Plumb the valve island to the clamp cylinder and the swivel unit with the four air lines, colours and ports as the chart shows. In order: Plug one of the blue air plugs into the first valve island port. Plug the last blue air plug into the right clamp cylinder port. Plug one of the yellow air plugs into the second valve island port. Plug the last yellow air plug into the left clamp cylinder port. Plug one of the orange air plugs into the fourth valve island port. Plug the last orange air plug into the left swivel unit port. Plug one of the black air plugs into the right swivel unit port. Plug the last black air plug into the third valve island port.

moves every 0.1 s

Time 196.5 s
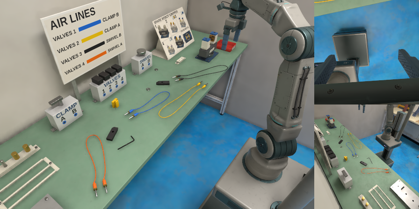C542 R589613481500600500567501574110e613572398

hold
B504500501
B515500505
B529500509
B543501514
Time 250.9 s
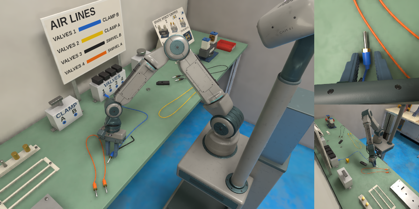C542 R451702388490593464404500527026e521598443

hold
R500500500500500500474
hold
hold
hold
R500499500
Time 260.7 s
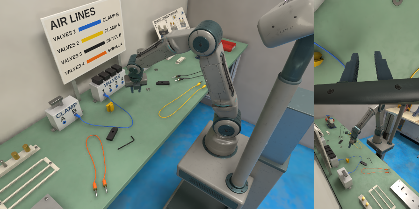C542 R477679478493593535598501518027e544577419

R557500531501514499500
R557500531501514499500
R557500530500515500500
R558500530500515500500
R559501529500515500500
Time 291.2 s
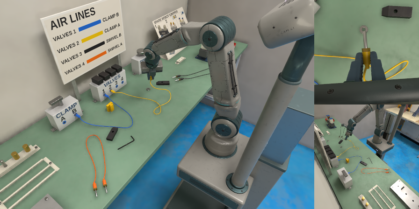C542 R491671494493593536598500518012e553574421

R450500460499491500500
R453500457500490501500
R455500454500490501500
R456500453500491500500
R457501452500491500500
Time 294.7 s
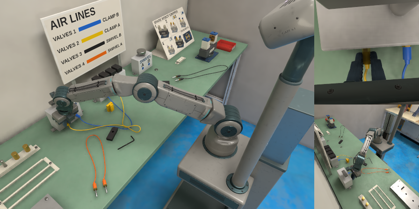C542 R388696432473594519558500581012e491627416

R491499507
R494499504
R497499503
R499499501
R502499499
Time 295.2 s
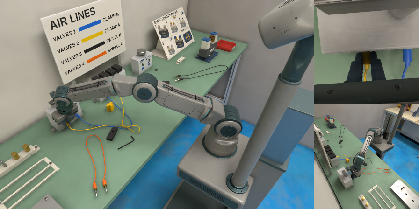C542 R388696432472594519558500581012e491627416

R503499499
R503499499
hold
hold
R503498499501500499515
hold
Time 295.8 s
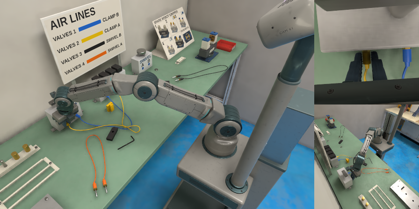C542 R388696432471594520558500582027e492625416

R502499499500501500500
hold
R502496499500500500500
R506488497
R512478491500497500500
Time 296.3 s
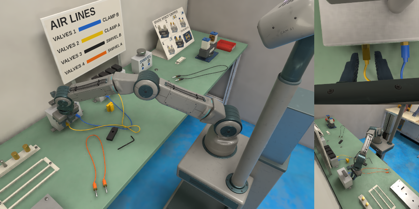C542 R390694431471594520558500581027e493623416

R519469483500491500500
R522469478500483500500
R521480476500476500500
R518491475500472500500
R517494474500470500500e518481516
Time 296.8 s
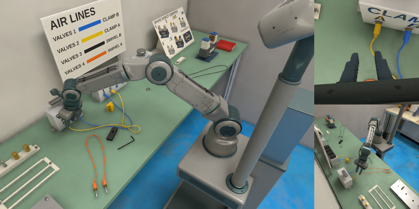C542 R400682419466593510527500596027e505604417

R519494473500470500500
R520495473500470499500
R520496471500470499500
R521497471500470500500
R523498470500470500500
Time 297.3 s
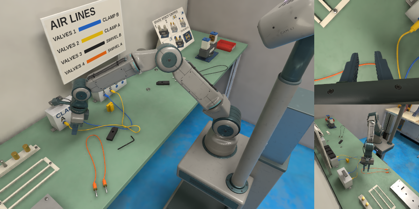C542 R411679404465593490470499596027e514597425

R524498469500470500500
R524499468499470500500
R525500468499470499500
R526501469500470499500
R526502469500470500500
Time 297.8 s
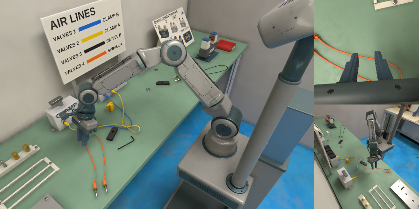C542 R424679386476593473424499565027e517596431

R525502470500470500500
R524503471500470499500e493510509
R524504471499470499500
R524505472499470499500
R523505474500471500500
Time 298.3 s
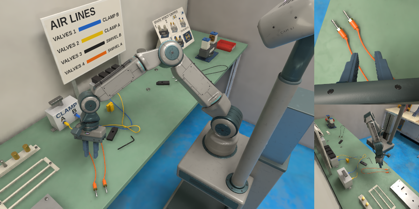C542 R437680371495593464401500513027e513601435

R522505475500471500500
R520505478500473499500
R516505482500478499500
R513504487499483499500
R508502492499489500500
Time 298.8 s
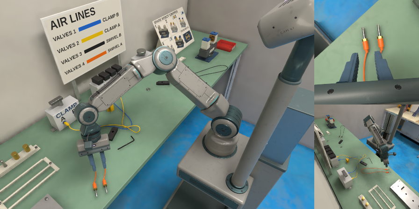C542 R447683360512593465405500468027e507607433

R504502497500495500500
R502501499500498500500
hold
R500499500
hold
hold
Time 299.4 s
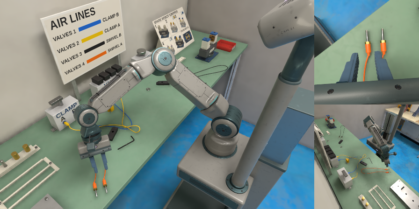C542 R448683359513593465407500463027e507607433

R500507499
R500515497
R500525494
R501531493
R501530494
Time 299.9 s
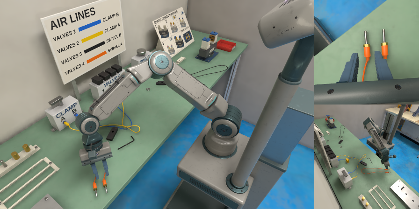C542 R448693356514593465407500463027e504611432

R501525496
R502519497
R501512498
R501506499
hold
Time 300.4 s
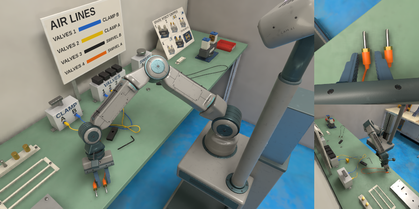C542 R449702355513593465407500463027e501615431

hold
R500499500500499500472
hold
R500500500500500500500
hold
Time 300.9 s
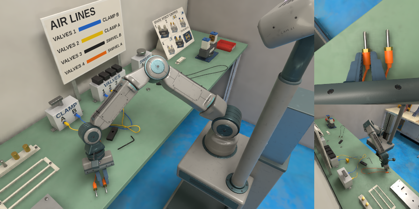C542 R449702355514593465407500463013e501615431

R500498501
R500491503
R503483505
R512478509e514486511
R521477513e520481515
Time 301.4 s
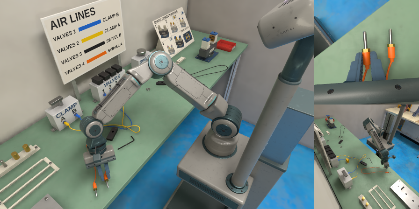C542 R452695358513593465407499463012e504611433

R520484512e518484512
R514491507e511490507
R507497503e505496504
hold
hold
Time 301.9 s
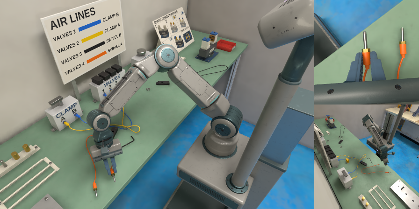C542 R457691360514593465407500463012e510606437

hold
R495494506500504500500
R489486514500509500500
R481475525500515500500
R474467533501520500500
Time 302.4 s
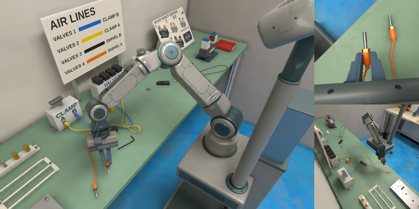C542 R451684368508593463402500479012e513603439

R471463540501524500500
R471463543500526500500
R473464547500527501500
R476467551500528501500
R481471554500529500500
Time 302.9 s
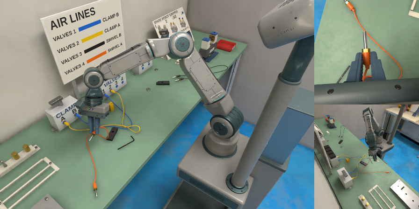C542 R437665394489593465404500529012e525595441

R485476558501530500500
R490481561501531500500
R495484563500531500500
R500490565500530500500e522490506
R504495565501530500500e521491505
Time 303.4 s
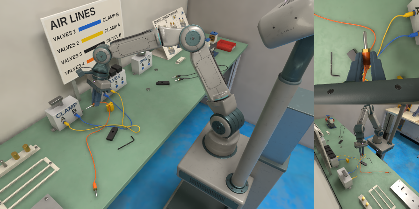C542 R434656428472593477436500577012e536588443

R509499565501530500500
R512501564500530500500
R515505564500530500500
R517510563500529499500
R520513561500529499500
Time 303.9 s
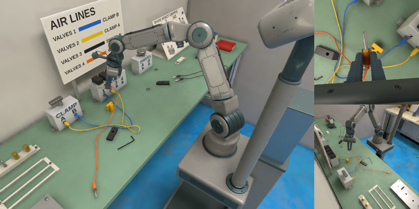C542 R441659462465593495487501599012e545584444

R523518559501528500500
R526523555501527500500
R529527551500526500500
R532531547500524500500
R533534544500523499500
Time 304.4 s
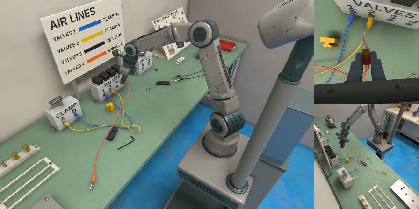C542 R457674491467594512535501594012e549584446

R531536541500521499500
R525537539500519500500
R512536532501514500500
R499532524501508500500
R492523515
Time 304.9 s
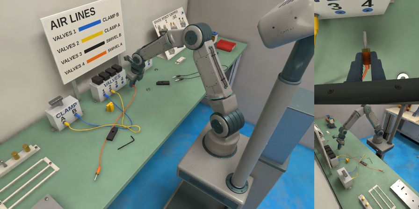C542 R464693508472594520559500581012e544590453

R493514508
R496506503500500500500
hold
hold
hold
R495500504
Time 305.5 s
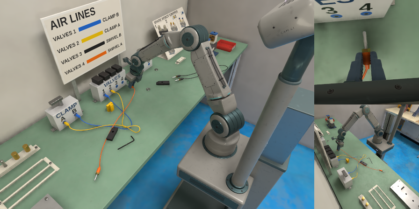C542 R463695509472594520559500581012e541593456

R491501509e495509509
R488502512500501499500e494511510
R488501513e492511509
R488500510e492510506
R489500509e493509505
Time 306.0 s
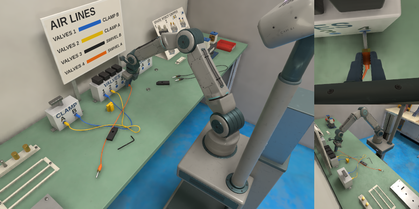C542 R457696515473594520559500580012e537598460

R489500508
R488499508
R488499508
R488499508
R486499509501500502500
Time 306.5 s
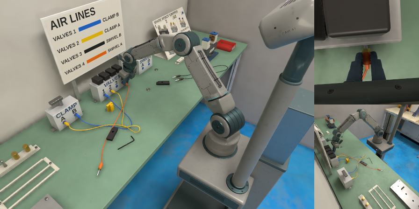C542 R453696518474595519559500580012e534603462

R486499509
R489499507
hold
R494499504
R497499502
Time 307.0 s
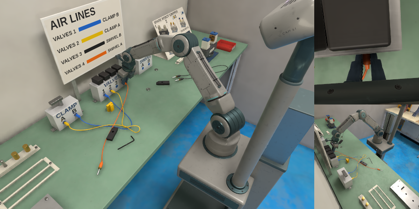C542 R452696519474595519560500580012e533604463

R499499500
R500499499
R500499499
hold
hold
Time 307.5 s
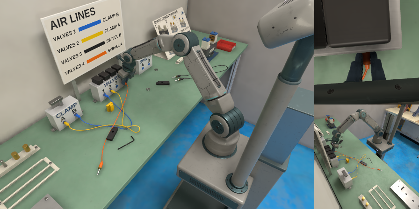C542 R452696519473594520560500580012e534603463

R500499499500499500514
hold
hold
hold
R503496499
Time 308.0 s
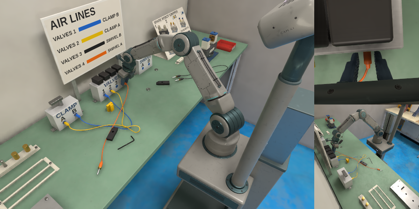C542 R452696519473594520559500581026e534603462

R506489496
R509479488500498500500
R511469476500493500500
R508469462500485500500
R501479450500477500500
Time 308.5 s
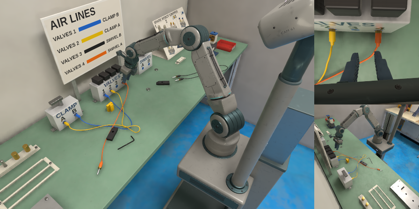C542 R456683506469594516545500589026e542593456

R494490442500472500500
R491494439500471500500
R492494438500471500500
R492495437499472500500
R492497437499473500500
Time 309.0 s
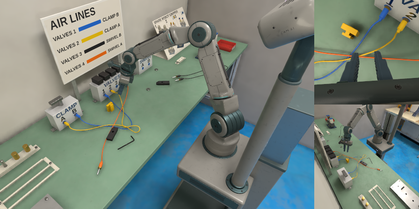C542 R451679473465594498494499600026e548586450

R492498438499474501500e502498498
R493498438499475501500e499500499
R493499438500475500500e495501498
R493500437500476500500
R493501437499476500500
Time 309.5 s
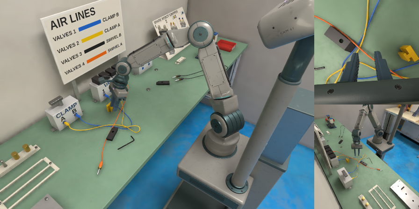C542 R447679438469593482449499586026e546586448

R494501439499476500500
R494502439500475500500
R494503438500475500500
R494504439499474500500
R494505440499473500500
